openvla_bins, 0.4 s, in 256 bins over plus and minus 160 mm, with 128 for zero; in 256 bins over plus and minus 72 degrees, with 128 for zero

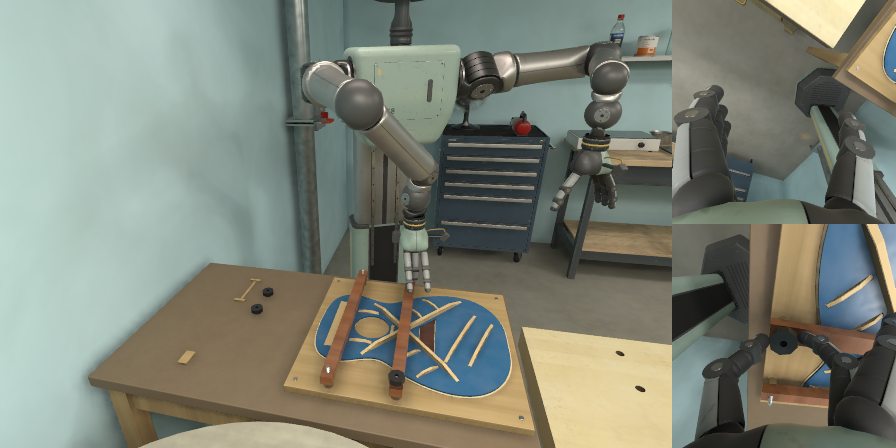R 218 140 1132, 3 91 40, 1 40 -91, 32, tips 0 -26 145, 23 102 130, 0 24 147, -23 100 132. L 656 -57 1050, 3 91 41, -98 10 -14, 126, tips 0 76 145, 23 -74 147, 0 -74 147, -23 -74 147. Base. Camera 670, -3 -91 -41

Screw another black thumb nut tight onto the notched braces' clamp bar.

128 128 128 129 142 134 23 128 137 125 128 123 132 128 115 123 128 121 134 128 128 128 128 128 128 255 128 128 128 128 128 128 128 128 128 128 128 128 128 128 128
